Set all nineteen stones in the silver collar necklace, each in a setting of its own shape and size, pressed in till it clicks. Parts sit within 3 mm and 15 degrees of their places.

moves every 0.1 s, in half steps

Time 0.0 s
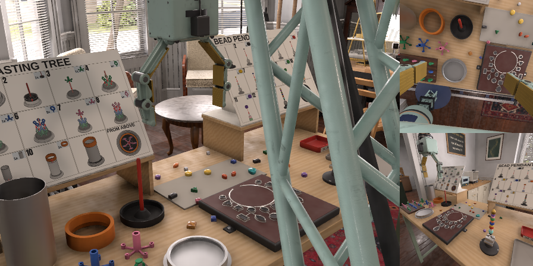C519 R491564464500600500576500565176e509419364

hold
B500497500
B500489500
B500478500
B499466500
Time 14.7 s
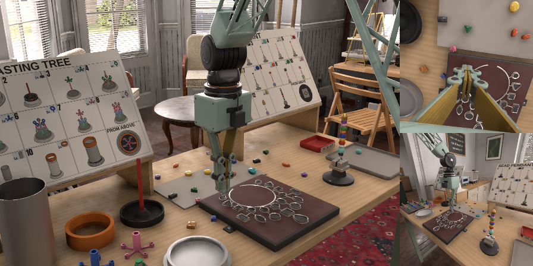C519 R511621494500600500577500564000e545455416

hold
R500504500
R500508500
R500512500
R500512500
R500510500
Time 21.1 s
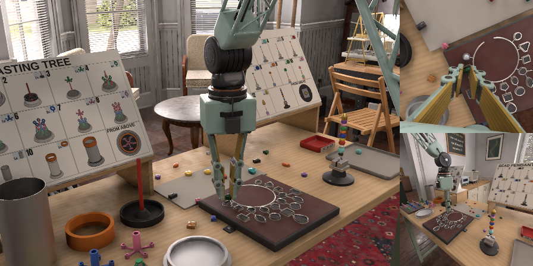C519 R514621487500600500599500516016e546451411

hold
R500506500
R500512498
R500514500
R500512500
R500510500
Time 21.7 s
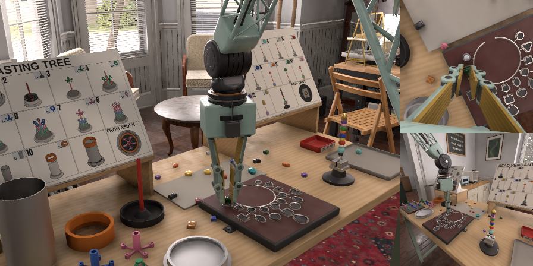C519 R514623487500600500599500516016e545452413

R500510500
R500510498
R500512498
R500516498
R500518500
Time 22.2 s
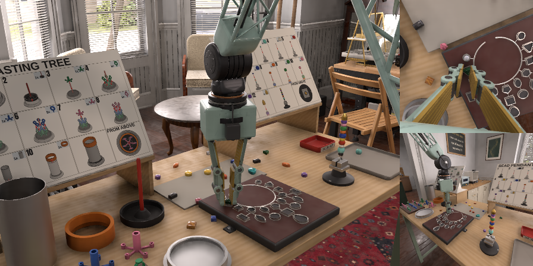C519 R514624487500600501599500516016e545453413

R500518498
R500516498
R500508498
R500500498
R500498498
hold
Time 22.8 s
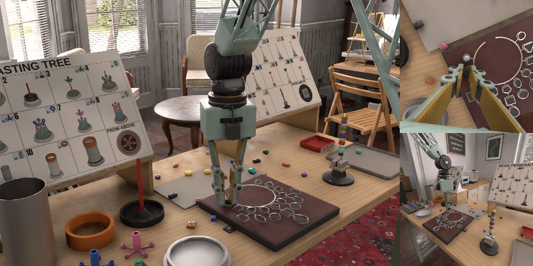C519 R514624487500600500599500516016e545453413

hold
R500500500
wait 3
R500500500500500500510
R500500500500500500505
hold
hold
R500494500
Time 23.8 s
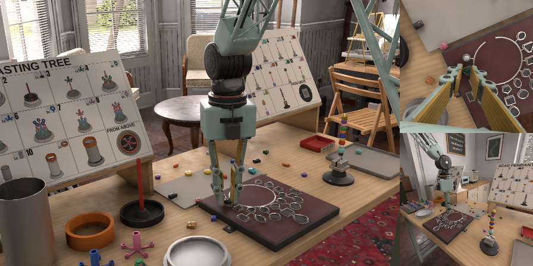C519 R514624487500600500599500516022e545453413

R500480498
R505466511500498500500
R517454544500496500500
R530456578500494500509
R539468599498492500500
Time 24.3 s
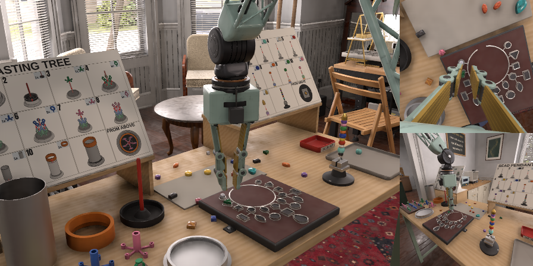C519 R517615495500600501598500519022e549451413

R542482607498492500500
R544494612500490500500
R544496610502490498500
R544500612504490498500
R544504612504490498500
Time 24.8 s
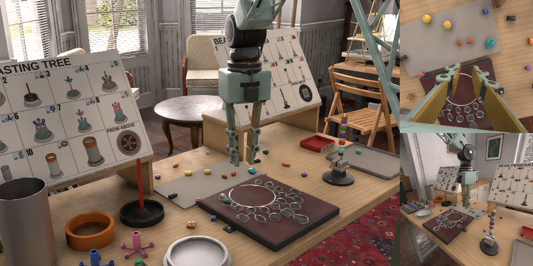C519 R528612522500600498596501527031e554462429

R546508612504490498500
R542514611504490500500
R544518612504490500500
R543524605504490498500
R536532593506490499500
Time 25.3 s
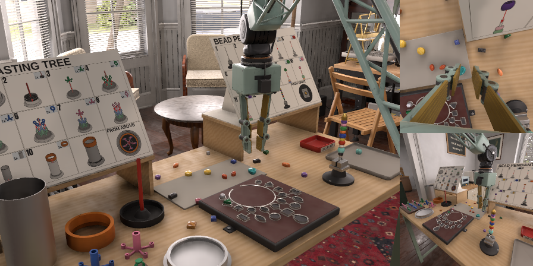C519 R539615550500600498593501536031e559479448

R528536572506492499500
R517534544506494499500
R508526521
R501514506
hold
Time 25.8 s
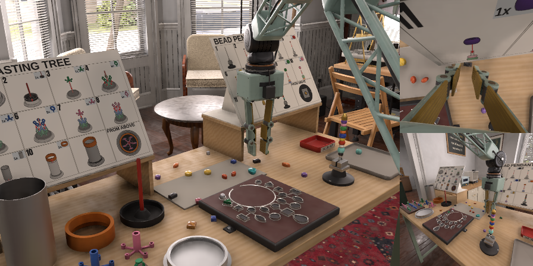C519 R543622561500600499592500540031e561488456

hold
hold
R500514500
R502528502
R502538502
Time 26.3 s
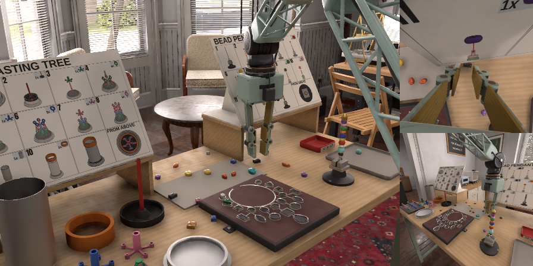C519 R543625561500600500592500540031e560488456

R502534502
R500524500
R500514500
hold
R500500500
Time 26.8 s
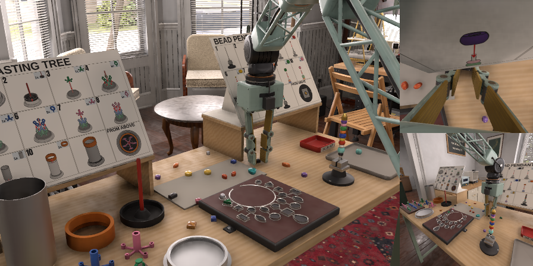C519 R544630561500600500592500540031e560490458

R500500500500500500483
hold
hold
hold
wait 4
R500488500
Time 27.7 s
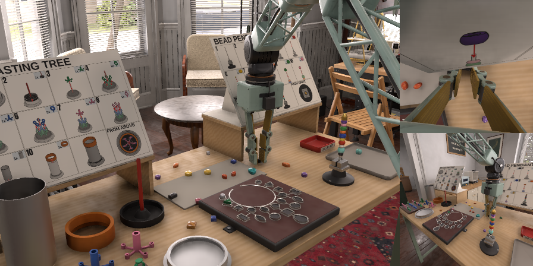C519 R544630561500600500592500540022e560490458

R501474494
R505448472500512500500
R512432445500526500500
R521434418500542500500
R525456402498552502500
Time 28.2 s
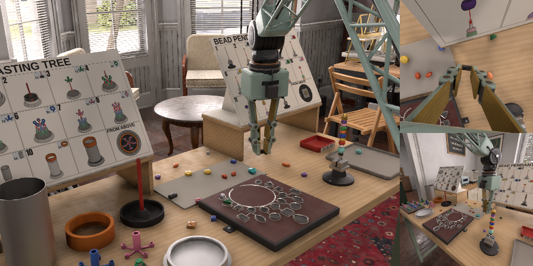C519 R546617551500600502597499524022e562477447

R526476392496558502500
R526484390494560499500
R527492388494562499500
R526498390494560499500
R529504388494560499500
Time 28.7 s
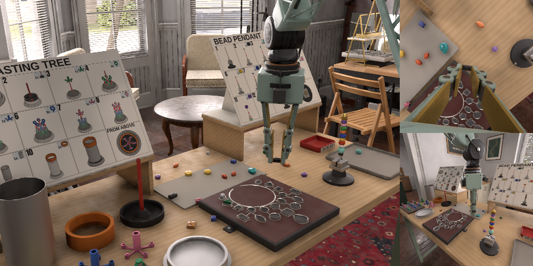C519 R552614523500600503595501470022e567458427

R526510392494560499500
R525520404494560499500
R521526420494558499500
R514528447494546499500
R507524473496530500500
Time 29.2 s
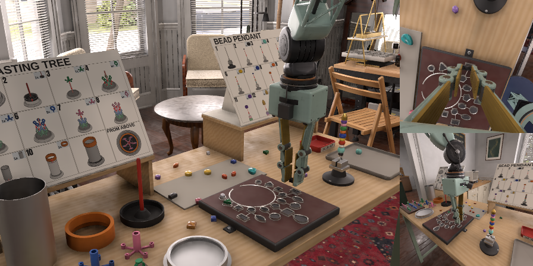C519 R558619500500600502569501427022e569450417

R501514492496514500500
R500506498
hold
hold
R500508500
